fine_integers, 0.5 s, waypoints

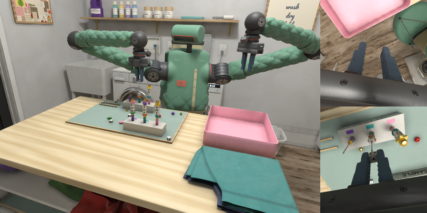R 437 -295 1050, 0 1 -100, 28 96 1, 14. L 518 244 1151, 0 0 -100, -83 -56 0, 27. Camera 1542 -136 1322, -93 -3 -36, -5 100 3
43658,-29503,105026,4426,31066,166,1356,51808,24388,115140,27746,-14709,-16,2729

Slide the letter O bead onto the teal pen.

43293,-29783,104951,4336,31104,110,955,51899,24467,115089,27738,-14709,-11,2729
